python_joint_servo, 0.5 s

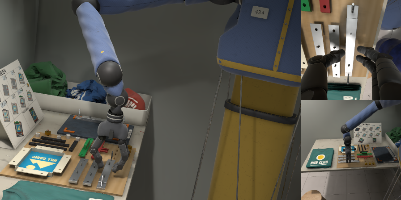R joints 53 65 -88 110 -65 -25 21, 535 -431 50, 0 0 -100, -31 95 0, 33, tips 0 -28 176, 15 27 177, -15 27 178. Torso joints 944. Camera 2032 233 803, -90 -33 -28, -38 92 15
arm.servo_j([0.922, 1.137, -1.528, 1.921, -1.127, -0.433, 0.369])
arm.gripper.move(0.033)
arm.move_thumb(0.000, -0.028, 0.176)
arm.move_index(0.015, 0.027, 0.177)
arm.move_middle(-0.015, 0.027, 0.178)
torso.move(0.944)

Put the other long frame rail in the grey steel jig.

arm.servo_j([0.906, 1.122, -1.531, 1.912, -1.110, -0.449, 0.367])
arm.gripper.move(0.034)
arm.move_thumb(0.000, -0.029, 0.176)
